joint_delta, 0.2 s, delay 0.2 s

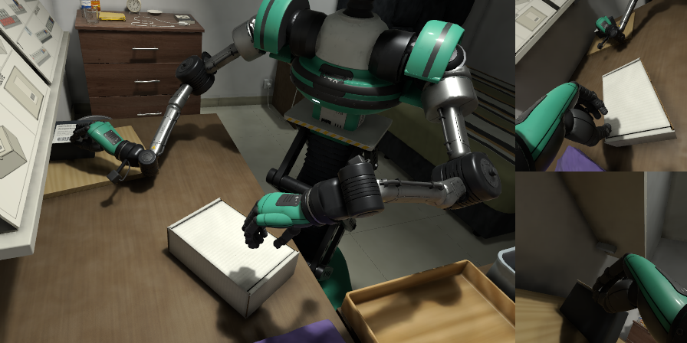R joints 31 50 -54 76 -41 -102 114, 489 -560 859, 21 -88 -41, 10 -40 91, 0, tips 15 39 124, 21 52 125, 4 52 125, -13 50 122, -28 49 109. L joints 58 32 -42 81 89 -81 -50, 537 98 936, -4 -11 -99, -12 99 -11, 16, tips 15 -32 124, 21 -62 125, 4 -62 125, -13 -63 122, -28 -65 109. Torso joints 263. Base. Camera 976 294 1402, -73 -40 -56, -54 83 11

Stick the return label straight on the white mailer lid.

R499532514557509487467500t501510496i500494498m500498499r501498500l500501500 L499501501500501500499499t500500500i500500500m500500500r500500500l500500500 B500500500
